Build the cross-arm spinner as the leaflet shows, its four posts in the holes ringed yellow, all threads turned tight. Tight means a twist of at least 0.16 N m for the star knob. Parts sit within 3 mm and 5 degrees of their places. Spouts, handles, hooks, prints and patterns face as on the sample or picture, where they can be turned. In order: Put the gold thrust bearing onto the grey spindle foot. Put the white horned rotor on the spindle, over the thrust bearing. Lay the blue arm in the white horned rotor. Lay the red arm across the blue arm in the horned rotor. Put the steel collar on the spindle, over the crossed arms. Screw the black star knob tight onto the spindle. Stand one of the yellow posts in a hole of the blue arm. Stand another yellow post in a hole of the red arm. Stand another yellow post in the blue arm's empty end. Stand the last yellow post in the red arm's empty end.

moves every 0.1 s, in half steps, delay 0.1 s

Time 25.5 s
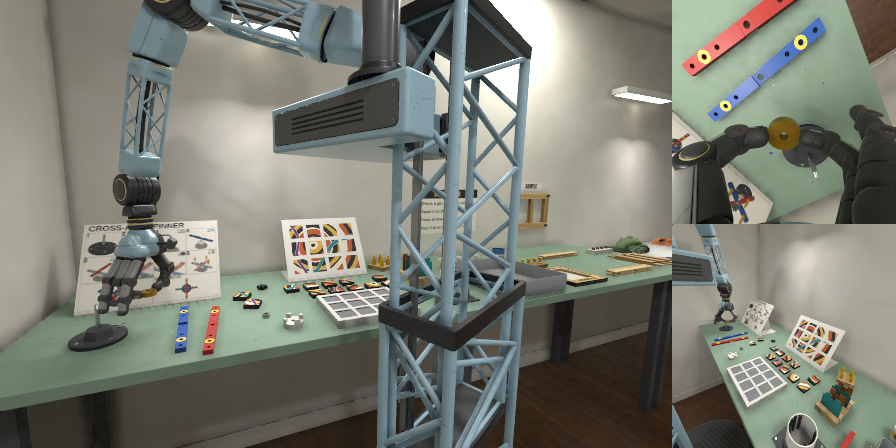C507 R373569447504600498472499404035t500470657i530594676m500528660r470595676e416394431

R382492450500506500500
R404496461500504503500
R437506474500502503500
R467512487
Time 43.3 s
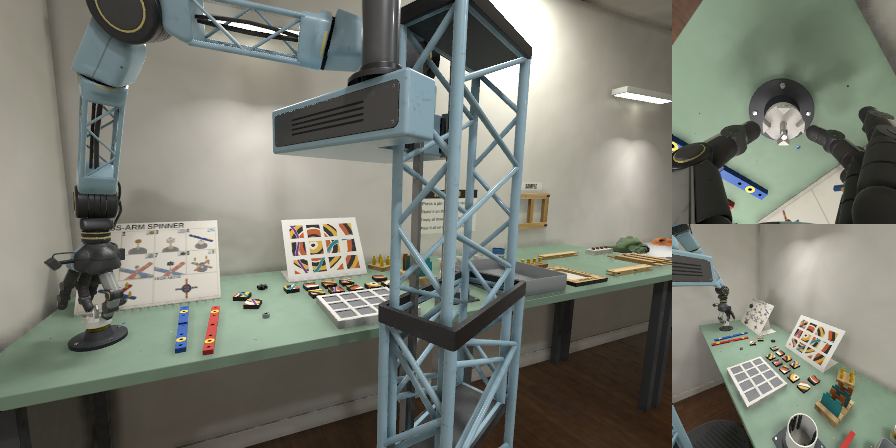C507 R348575441494600498410496543060t500457670i530608669m500540671r470609669e412417401

R500472500t500500499i500513491r500509493
R500484500i500509493
Ri500505496
Rr500505496
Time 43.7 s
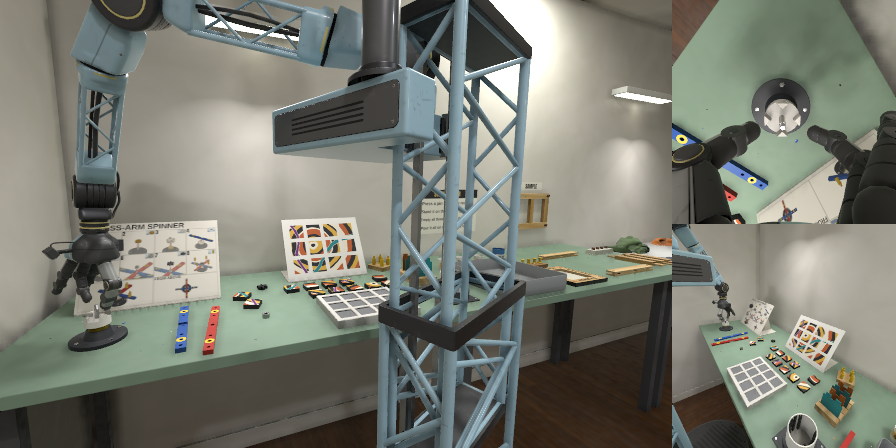C507 R348570440494600498410496543061t500457669i530623659m500541671r470618663e413412401

Rr500505496
R505498504500498500500t500501497m500499497r500505495
R520494510500490500500t500505492m500495492
R543490520500478500500t500508490m500492490
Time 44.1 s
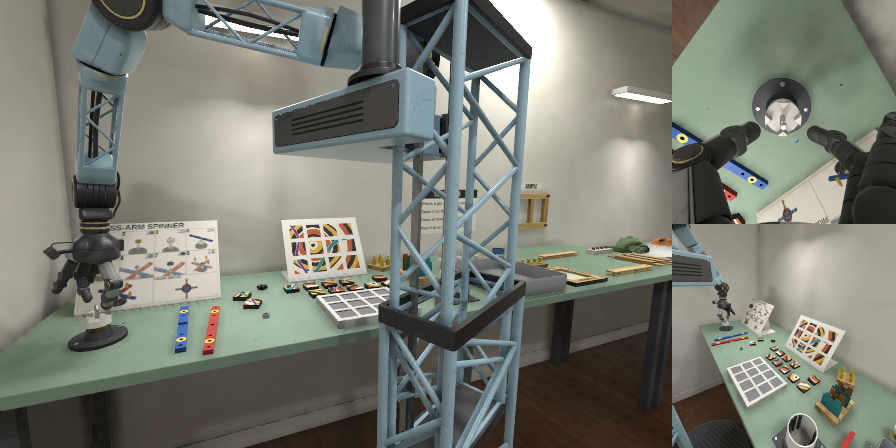C507 R349570441495600498409496542059t500458667i530625657m500540669r470621660e413412401

R571488529500460500500t500510492m500490493e506448545
R596488533501446498500m500495496e510436563
R612498528501438498500t500505498m500497499e513434578
R621510523502434497500t500503500m500496500
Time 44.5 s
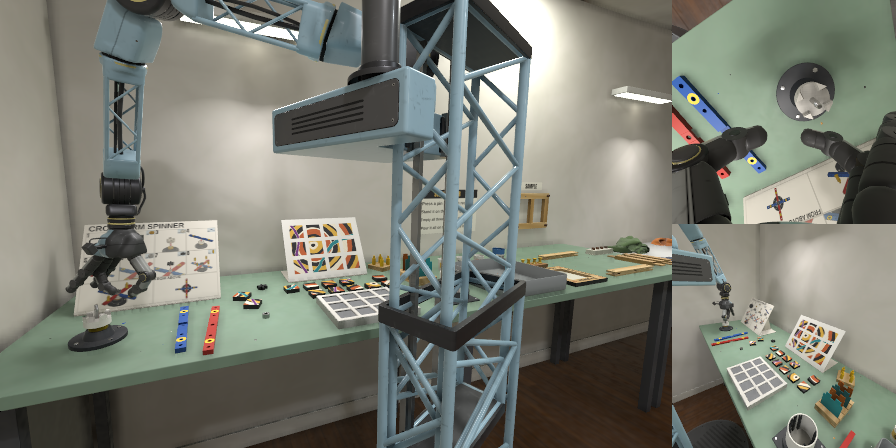C507 R364568446495600497401496512040t500468657i530625657m500531660r470619662e414402410

R616532524502440497500t500495506m500496499
R600548527505448496500t500498504i500497503m500489496r500502498
R581562532504458498500t500496500i500500499m500499500r500505495
R564566532504466498500t500502497i500500499m500501501
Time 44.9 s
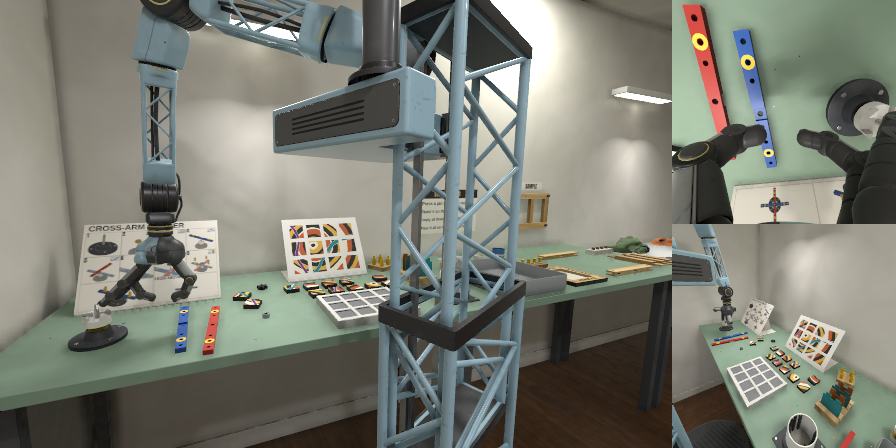C507 R387576452498600499404497471034t500466661i530623658m500524658r470618662e416395430

R542558525501480498500t500503497i500502498m500503502
R521546512500490500500t500505499m500502501r500505496
R505524504500498500500
Rr500505496
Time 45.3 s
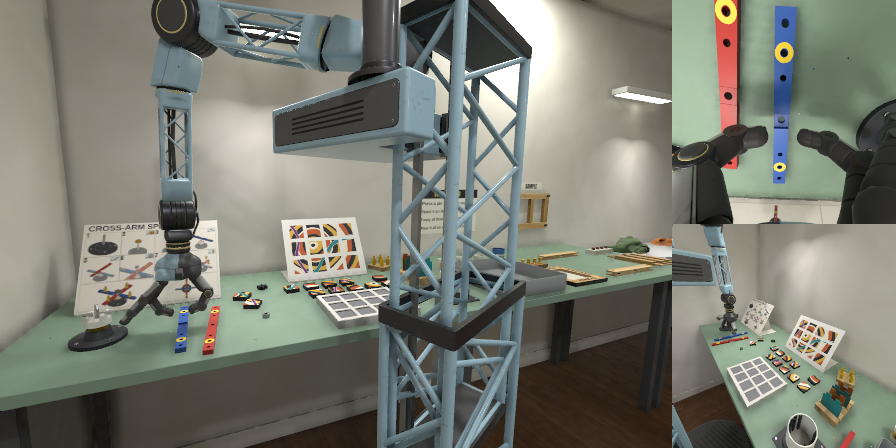C507 R394587456498600499409498459034t500469658i530625656m500527660r470620661e415403444

Rt500501500r500504496
hold
R500504500
R502520501r500501499
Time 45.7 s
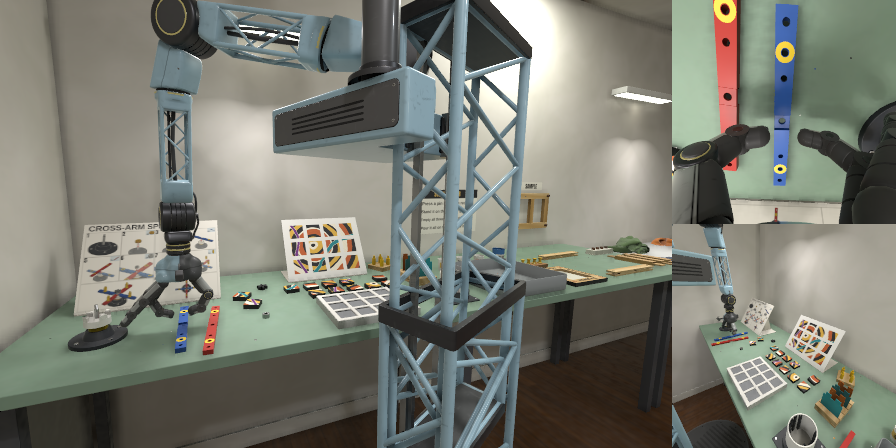C507 R394587456498600499409498459033t500471658i530625657m500527660r470624657e415404444

R503536502
R503538502
R502528501499500502500
R500520500
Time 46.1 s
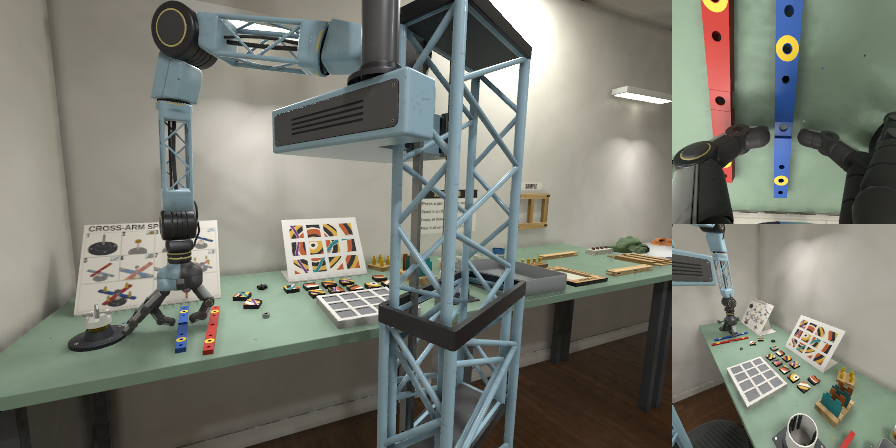C507 R395594456499600499409498459033t500471658i530625657m500527660r470625657e414410446

R500518500
hold
hold
hold
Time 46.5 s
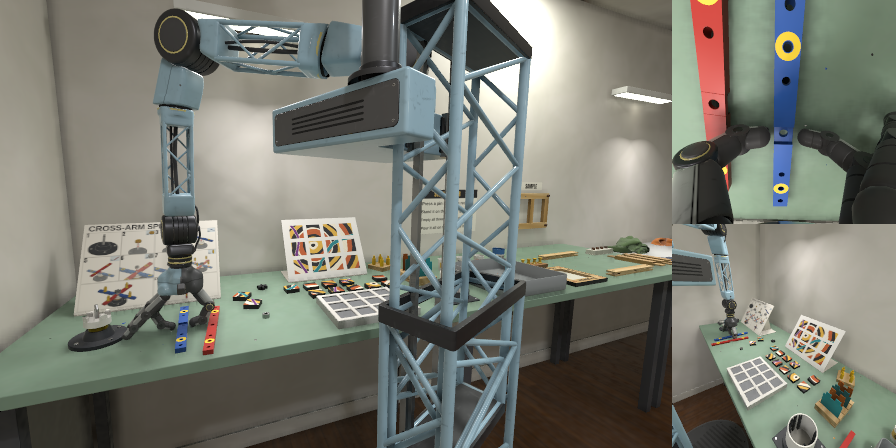C507 R395596456498600499409498459033t500471657i530625657m500527660r470625657e414413448

R500498500t500501501m500498500
R500494500t500504501m500495500
hold
Rt500504500m500495500
Rt500504500m500495500
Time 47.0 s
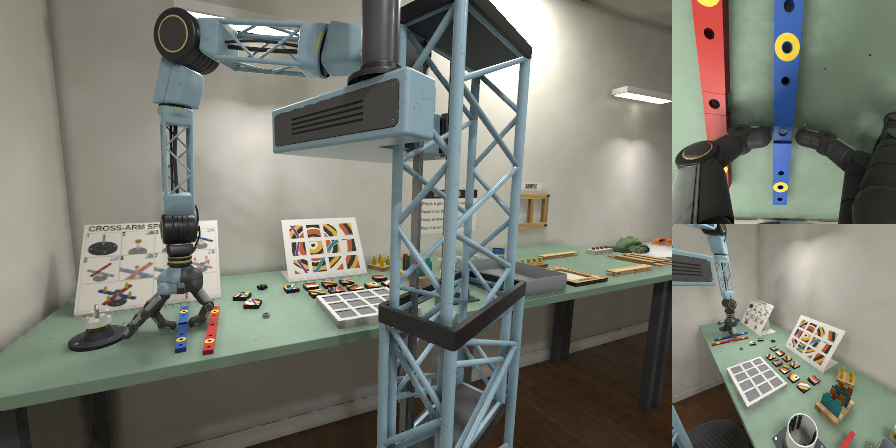C507 R394595456498600499409498459027t500474658i530625657m500523660r470625657e414412448

Rm500495500
Rt500503500m500495500
Rt500504500m500495500
Rt500504500m500499500
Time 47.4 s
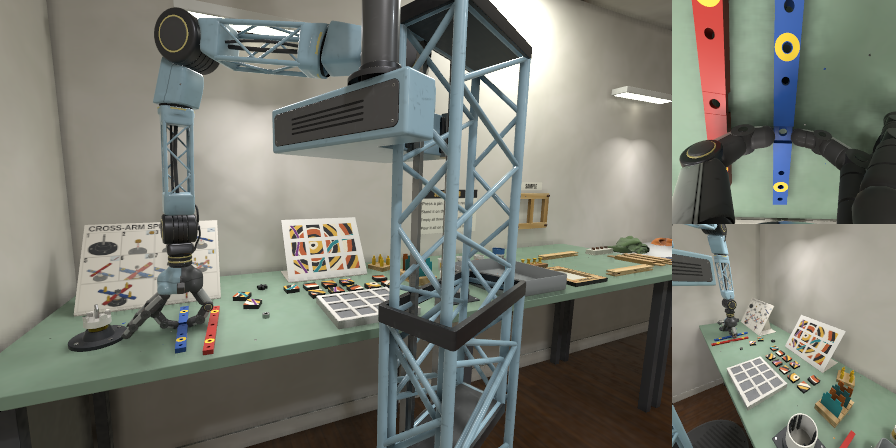C507 R394595456498600499409498459018t500477658i530625657m500518660r470625657e414412448

Rt500501498m500497498r500499501
Rt500502498i500496504m500495497r500496504
Rt500502498i500494505m500493497r500494505
Rt500503498i500494505m500493497r500494505
R502498501t500504498m500492497
